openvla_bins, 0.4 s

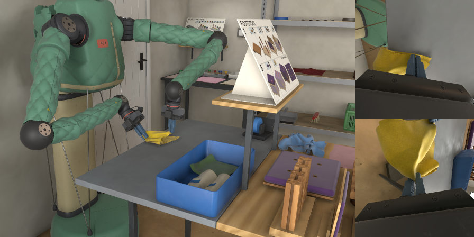R -161 89 1677, 61 78 -12, 64 -57 -52, 7. L -31 60 1730, -7 95 32, 85 22 -48, 2. Base. Camera 1385, 2 -96 -28

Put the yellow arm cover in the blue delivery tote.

128 128 128 128 128 128 10 133 130 122 127 139 131 6 128 128 128
